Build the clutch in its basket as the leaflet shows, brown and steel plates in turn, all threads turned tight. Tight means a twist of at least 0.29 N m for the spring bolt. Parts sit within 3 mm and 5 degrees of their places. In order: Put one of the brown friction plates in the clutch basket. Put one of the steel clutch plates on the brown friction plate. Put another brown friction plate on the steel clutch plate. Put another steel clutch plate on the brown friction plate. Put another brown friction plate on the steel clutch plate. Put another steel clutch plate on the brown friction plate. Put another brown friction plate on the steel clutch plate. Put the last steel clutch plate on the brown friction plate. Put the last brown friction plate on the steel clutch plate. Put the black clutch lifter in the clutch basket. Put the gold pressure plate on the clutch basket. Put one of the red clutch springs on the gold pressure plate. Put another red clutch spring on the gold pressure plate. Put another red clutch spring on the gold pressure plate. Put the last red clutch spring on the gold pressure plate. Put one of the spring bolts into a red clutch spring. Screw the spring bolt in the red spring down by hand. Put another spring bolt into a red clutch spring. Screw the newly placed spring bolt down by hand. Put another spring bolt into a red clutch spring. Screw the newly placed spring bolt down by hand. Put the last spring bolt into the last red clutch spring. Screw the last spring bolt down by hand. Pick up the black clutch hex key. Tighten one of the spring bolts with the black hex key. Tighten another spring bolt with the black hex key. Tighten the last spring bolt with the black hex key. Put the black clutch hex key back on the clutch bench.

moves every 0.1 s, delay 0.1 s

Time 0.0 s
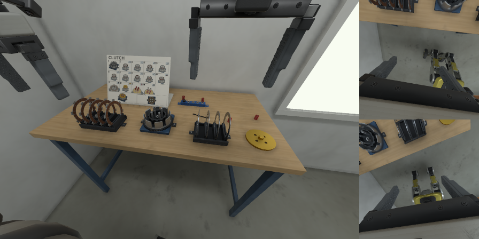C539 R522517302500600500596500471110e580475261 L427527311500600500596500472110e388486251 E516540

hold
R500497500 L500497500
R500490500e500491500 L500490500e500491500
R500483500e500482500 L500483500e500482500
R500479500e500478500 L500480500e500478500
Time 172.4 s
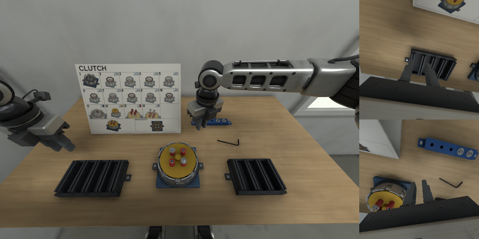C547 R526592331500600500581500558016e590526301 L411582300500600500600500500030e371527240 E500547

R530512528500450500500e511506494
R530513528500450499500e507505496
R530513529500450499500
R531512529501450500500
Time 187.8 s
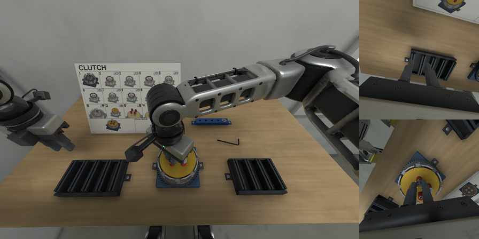C547 R495587293500600500414500550014e565525309 L411582300500600500600500500030e371527240 E500547

R500500500501439500500
R500500500501439500500
R500501500500439500500
R500501500500439500500
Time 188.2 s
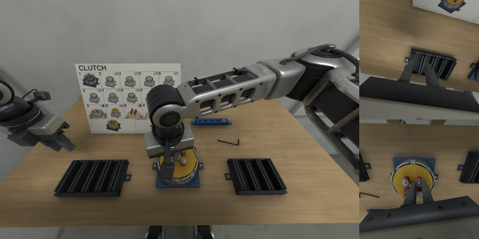C547 R495587293500600500411500454014e565525309 L411582300500600500600500500030e371527240 E500547

R500501500500439500500
R500501500500448500485
R500501500500489500500e500497500
R500501500500534500500
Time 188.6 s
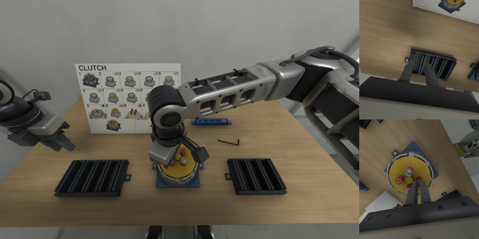C547 R495587293499600500453500412008e565525309 L411582300500600500600500500030e371527240 E500547

R500501500500556500500
R500501500500561500500
R500501501500561500500e499500500
R500501501500561500500
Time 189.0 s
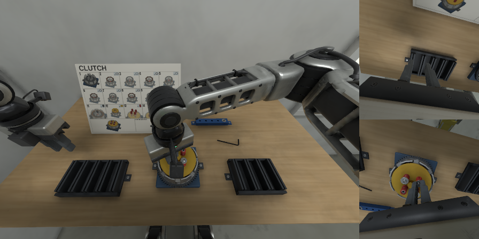C547 R495587292500600500403500477008e565526309 L411582300500600500600500500030e371527240 E500547

R500501501500561500500
R500501501500561500500
R500501501500561500500e500500500
R500501501500561500500
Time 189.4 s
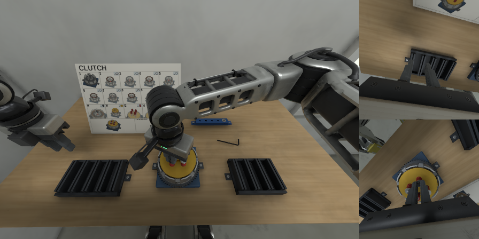C547 R495587293500600500421500562008e565526309 L411582300500600500600500500030e371527240 E500547

R501501500500561500500
R501501500500561501500
R501501500500561500500e501501501
R501501500500561500500
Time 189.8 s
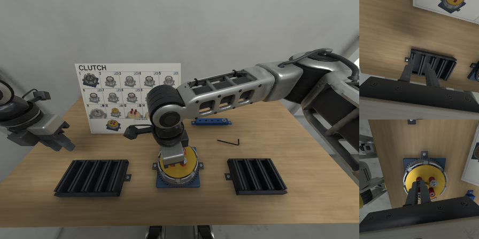C547 R495587293500600500488500599008e565527309 L411582300500600500600500500030e371527240 E500547

R501501500500561500500
R501501500500561500500e500501501
R501501500499561500500
R501501500499561500500
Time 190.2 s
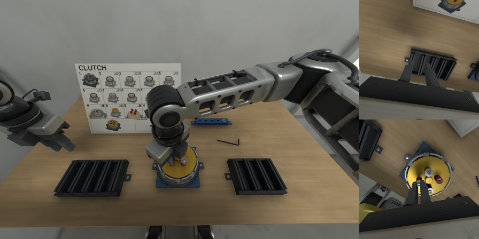C547 R495587293500600500578500563008e565527309 L411582300500600500600500500030e371527240 E500547

R501501500500561500500
R500501500500561500500e499501500
R500501500500561500500
R500501500500561500500
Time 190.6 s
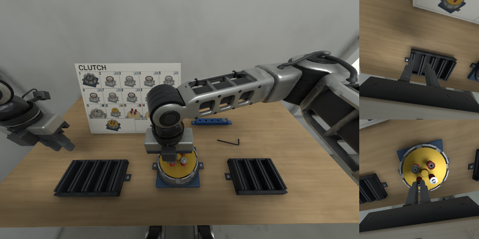C547 R495587293500600500599500490008e565528309 L411582300500600500600500500030e371527240 E500547

R500501500500561500500e499500500
R500501500500557500500
R500501500500536500500
R500501500500514501500
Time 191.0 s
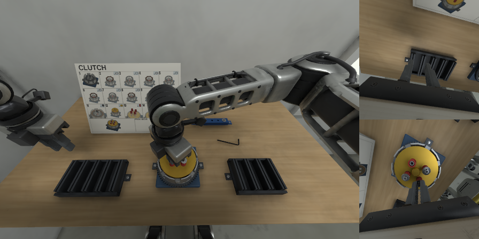C547 R495587293500600500559500419008e565528309 L411582300500600500600500500030e371527240 E500547

hold
hold
R500501500500474500510
R500500500500449499507
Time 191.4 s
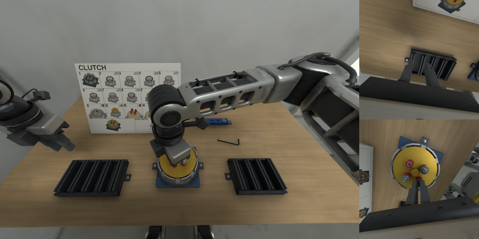C547 R495587293500600500558500418008e565528309 L411582300500600500600500500030e371527240 E500547

R500500500500439500500
R499498500500439500500e499494501
R500499500501439500500
R500500500500439500500
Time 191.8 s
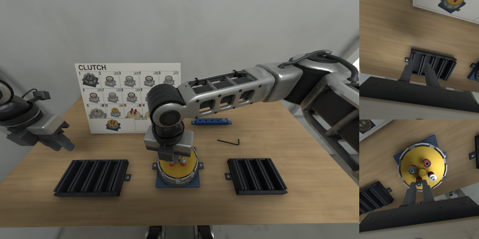C547 R495587293500600500600500493018e565527309 L411582300500600500600500500030e371527240 E500547

R500500499500439500500
R500500500500439500500
R500500500500439500500
R500500500500440499500e498497500
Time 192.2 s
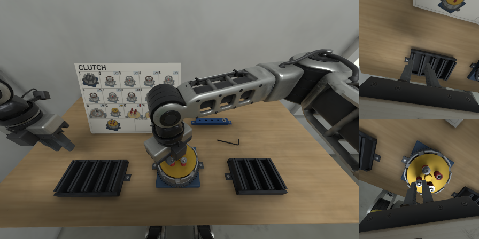C547 R495587293500600500559500581014e565527309 L411582300500600500600500500030e371527240 E500547

R500500500500439499500
R500500500500439500500
R500500500500439500500
R500500500500439500500e500496500
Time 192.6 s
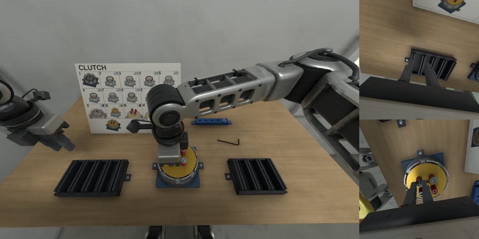C547 R495587293500600500485500599014e565527309 L411582300500600500600500500030e371527240 E500547

R500500500500439500500
R500500500500439500500
R500500500500439500500
R500500500500439500500
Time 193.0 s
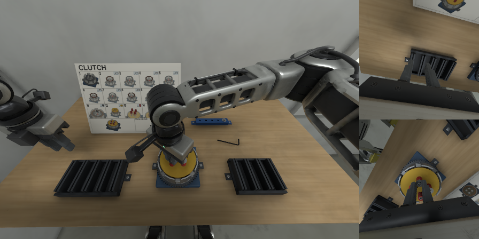C547 R495587292500600500413500550014e565526309 L411582300500600500600500500030e371527240 E500547

R500500500500439500500e500497500
R500500500500439500500
R499500500501439500500
R499501500500439500500
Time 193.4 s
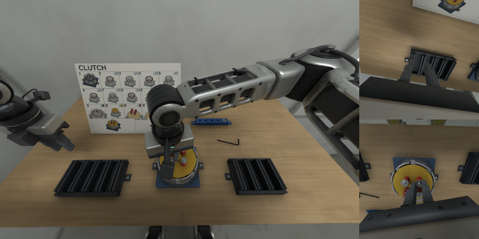C547 R495587292500600500411500453015e565525309 L411582300500600500600500500030e371527240 E500547

R500501500500439500500
R501501500500448500485
R500501500500489500500e500497500
R500501500500534500500
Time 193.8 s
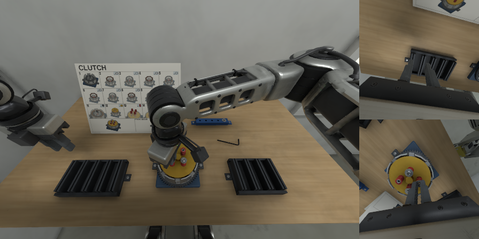C547 R495587293500600500458500409008e565526309 L411582300500600500600500500030e371527240 E500547

R500501500500556500500
R500501500500561501500
R500502500500562501500
R500502500500562500500e499500500
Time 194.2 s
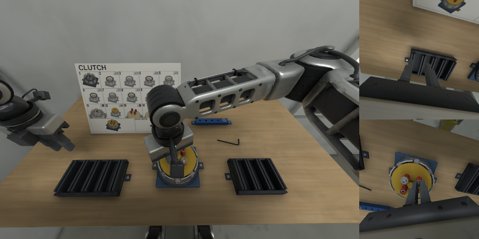C547 R495587293500600500406500465008e565526309 L411582300500600500600500500030e371527240 E500547

R500502500499562500500
R500502500499562500500
R500502500500562500500
R500502500500562500500
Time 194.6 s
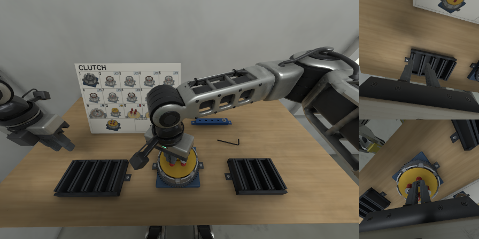C547 R495587293500600500414500552007e565526309 L411582300500600500600500500030e371527240 E500547

R500502500500562500500e500500501
R500502500500562500500
R500502500500562500500
R500502500500562500500
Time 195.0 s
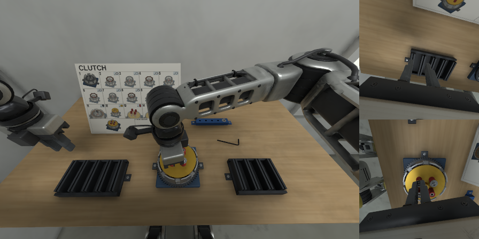C547 R495587293500600500487500599007e565527309 L411582300500600500600500500030e371527240 E500547

R500502500500562501500e502502500
R500502500500562501500
R500502500500562500500
R500502500499562500500
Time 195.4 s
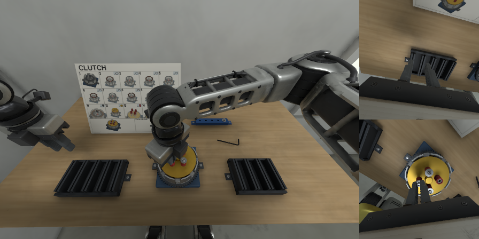C547 R495587293500600500577500564007e565528309 L411582300500600500600500500030e371527240 E500547

R500502500500562501500e502502500
R500502500500562501500
R500502500500562500500
R500502500499562500500
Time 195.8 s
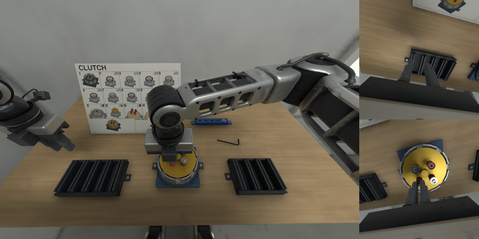C547 R495587293500600500600500491007e565528309 L411582300500600500600500500030e371527240 E500547

R500502500500562501500e502501500
R500502500500558501500
R500502500500537500500
hold
